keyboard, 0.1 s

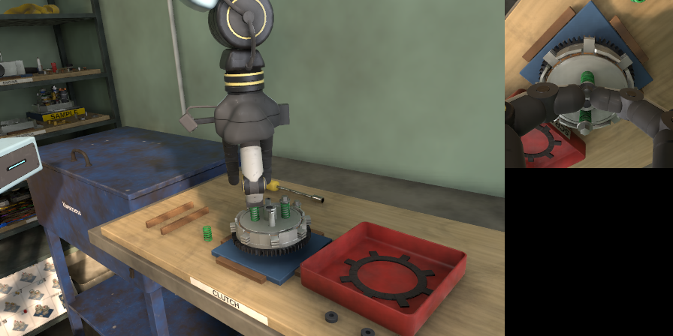R -17 254 591, 0 100 0, -6 0 100, 4, tips 0 -16 158, 30 106 171, 0 11 160, -30 100 173. Camera 371, -2 32 95, 100 7 0

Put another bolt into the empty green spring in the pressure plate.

> z6 thumb 0 -2 0 index 0 9 -7 middle 0 4 0 ring 0 10 -6
